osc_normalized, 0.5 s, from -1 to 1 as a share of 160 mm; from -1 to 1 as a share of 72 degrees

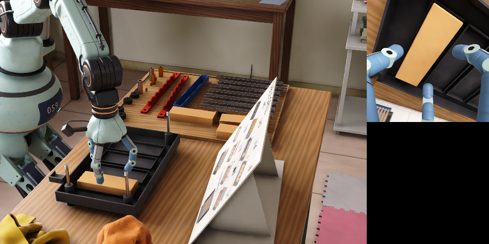R 476 -432 858, 0 -5 -100, -4 100 -5, 77, tips 0 -47 147, 40 23 147, -40 23 147. Base. Camera 1011 -1388 1585, -29 82 -48, 94 33 -1

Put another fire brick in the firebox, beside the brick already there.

[0.123, 0.425, 0.039, 0.002, -0.010, 0.012, -0.01, 0.000, 0.015, -0.001, -0.011, -0.011, 0.000, 0.015, -0.008, -0.002, 0.000, 0.000, 0.000]
